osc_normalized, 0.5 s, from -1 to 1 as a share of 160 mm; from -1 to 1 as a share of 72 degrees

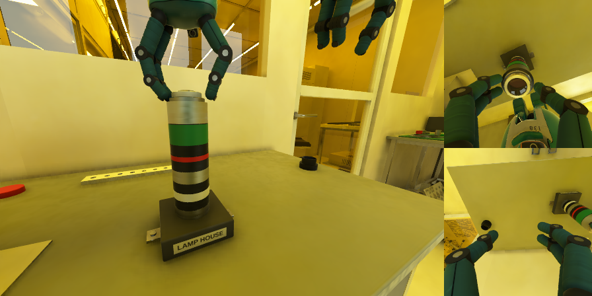R 356 -332 314, 24 -2 -97, 1 100 -2, 65, tips 0 -42 146, 12 40 146, -12 40 147. L 427 -86 233, -1 0 -100, -44 -90 0, 52, tips 0 35 145, 12 -34 146, -12 -34 146. Base. Camera 191 -38 198, 89 -39 -22, -40 -91 0

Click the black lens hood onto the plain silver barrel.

[0.196, -0.226, -0.233, 0.046, 0.030, -0.197, 0.02, 0.000, 0.020, 0.001, 0.000, -0.014, 0.000, 0.000, -0.010, -0.003, -0.047, 0.309, 0.274, 0.001, -0.030, 0.049, 0.17, 0.000, 0.000, 0.000, 0.000, 0.000, 0.000, 0.000, 0.000, 0.000, 0.000, 0.000, 0.000]
